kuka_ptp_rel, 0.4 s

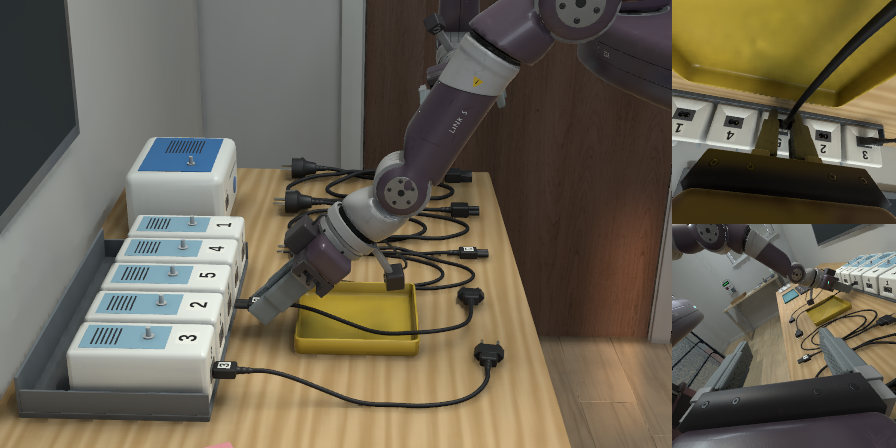R joints 71 46 52 82 -135 -81 -162, 256 -274 178, 44 89 -14, 82 -46 -33, 94. L joints -22 73 29 47 -9 -14 6, 642 -54 39, 64 -30 -70, 42 91 0, 19. Torso joints 807. Camera 999 989 622, -36 -84 -40, -92 39 1

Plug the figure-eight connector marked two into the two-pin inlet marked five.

R: PTP_REL {A1 -0.06, A2 0.03, A3 -0.02, A4 -0.04, A5 0.06, A6 -0.01, A7 0.04}
L: PTP_REL {A1 -0.07, A2 2.01, A3 -2.11, A4 -1.85, A5 -1.08, A6 1.95, A7 1.18}
L: GRIP(0.4)
